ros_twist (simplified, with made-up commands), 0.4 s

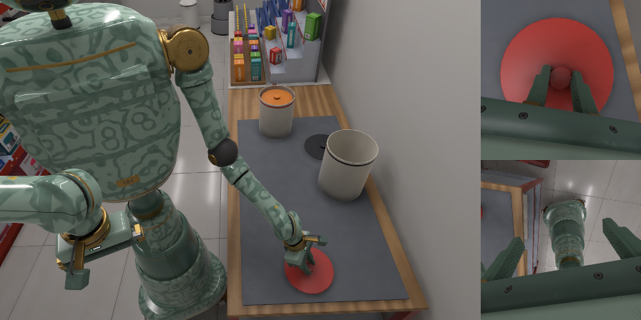R 409 -40 445, 0 0 -100, 0 -100 0, 110. L 433 439 30, 36 28 -89, 62 -79 0, 29. Base. Camera 735 101 982, -64 25 -72, 39 92 -4

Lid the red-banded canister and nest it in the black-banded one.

right_twist: {linear: {x: 0.000, y: 0.000, z: 0.000}, angular: {x: 0.00, y: 0.00, z: 0.00}}
right_gripper: {position: 0.110}
left_twist: {linear: {x: -0.014, y: 0.008, z: 0.060}, angular: {x: 0.00, y: 0.00, z: 0.00}}
left_gripper: {position: 0.000}
cmd_vel: {linear: {x: 0.000, y: 0.000}, angular: {z: 0.000}}
